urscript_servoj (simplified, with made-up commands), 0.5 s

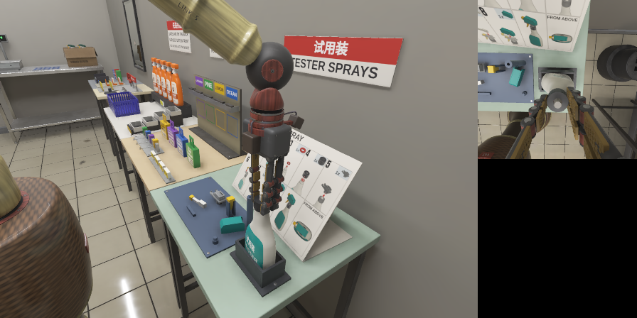R joints 31 23 24 79 0 54 145, 582 -325 212, 0 0 -100, 8 -100 0, 36. Torso joints 252. Camera 297 -689 548, 47 76 -46, 85 -53 0
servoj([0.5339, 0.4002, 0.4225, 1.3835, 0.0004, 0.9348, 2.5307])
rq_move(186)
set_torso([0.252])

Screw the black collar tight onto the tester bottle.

servoj([0.5360, 0.4046, 0.4112, 1.3971, 0.0058, 0.9264, 2.8391])
rq_move(159)
